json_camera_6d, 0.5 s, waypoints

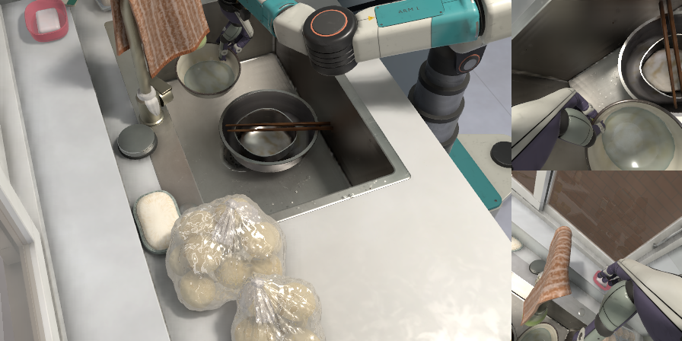R -178 -420 1087, 2 59 81, -94 29 -20, 93, tips 15 -10 122, 21 103 119, 4 105 123, -13 105 119, -28 101 98. L -79 -276 1457, -56 69 45, -64 -2 -77, 0, tips 19 -48 120, 21 -62 123, 3 -55 122, -11 -50 117, -27 -57 107. Camera 1145, -1 -59 -81
{"right": {"position": [-0.178, -0.420, 1.087], "rotation": [0.353, 0.751, -0.559, -0.935, 0.293, -0.197], "gripper": 0.093, "thumb": [0.015, -0.010, 0.122], "index": [0.021, 0.103, 0.119], "middle": [0.004, 0.105, 0.123], "ring": [-0.013, 0.105, 0.119], "little": [-0.028, 0.101, 0.098]}, "left": {"position": [-0.079, -0.276, 1.457], "rotation": [0.524, 0.719, -0.456, -0.643, -0.017, -0.766], "gripper": 0.000, "thumb": [0.019, -0.048, 0.120], "index": [0.021, -0.062, 0.123], "middle": [0.003, -0.055, 0.122], "ring": [-0.011, -0.050, 0.117], "little": [-0.027, -0.057, 0.107]}}

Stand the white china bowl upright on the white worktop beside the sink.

{"right": {"position": [-0.177, -0.420, 1.087], "rotation": [0.353, 0.751, -0.559, -0.936, 0.293, -0.197], "gripper": 0.093, "thumb": [0.015, -0.010, 0.122], "index": [0.021, 0.103, 0.119], "middle": [0.004, 0.105, 0.123], "ring": [-0.013, 0.105, 0.119], "little": [-0.028, 0.101, 0.098]}, "left": {"position": [-0.078, -0.278, 1.457], "rotation": [0.524, 0.717, -0.460, -0.640, -0.025, -0.768], "gripper": 0.000, "thumb": [0.014, -0.082, 0.095], "index": [0.019, -0.032, 0.111], "middle": [0.005, -0.043, 0.116], "ring": [-0.011, -0.049, 0.117], "little": [-0.027, -0.057, 0.108]}}
